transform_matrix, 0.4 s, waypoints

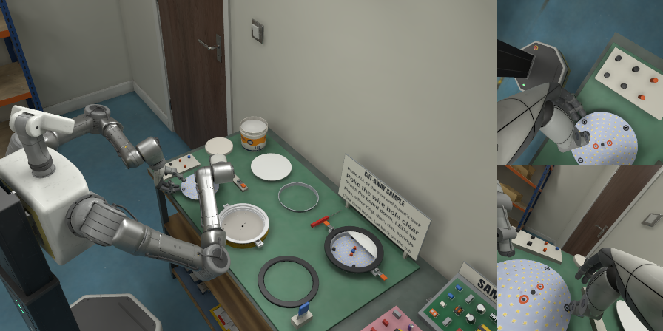R 673 -77 60, 21 27 -94, 58 74 34, 42, tips 14 21 134, 26 80 135, 7 80 135, -11 43 71. L 531 -15 60, 66 -43 -62, 52 -34 79, 29, tips 15 -28 134, 25 -73 135, 7 -74 135, -11 -43 72. Base. Camera -311 -1176 1402, 55 51 -66, 68 -73 0
right matrix: -0.789 0.578 0.210 0.673 0.615 0.741 0.271 -0.077 0.001 0.343 -0.939 0.060; gripper: 0.042; thumb: 0.014 0.021 0.134; index: 0.026 0.080 0.135; middle: 0.007 0.080 0.135; ring: -0.011 0.043 0.071
left matrix: 0.546 0.518 0.659 0.531 0.838 -0.339 -0.428 -0.015 0.002 0.786 -0.619 0.060; gripper: 0.029; thumb: 0.015 -0.028 0.134; index: 0.025 -0.073 0.135; middle: 0.007 -0.074 0.135; ring: -0.011 -0.043 0.072
base: 0.000 0.000 0.000

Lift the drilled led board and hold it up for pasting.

right matrix: -0.788 0.578 0.211 0.673 0.615 0.740 0.270 -0.078 0.000 0.343 -0.939 0.049; gripper: 0.043; thumb: 0.013 0.022 0.134; ring: -0.010 0.043 0.072
left matrix: 0.546 0.517 0.659 0.531 0.838 -0.338 -0.428 -0.015 0.002 0.786 -0.618 0.057; index: 0.025 -0.074 0.135; ring: -0.011 -0.043 0.071
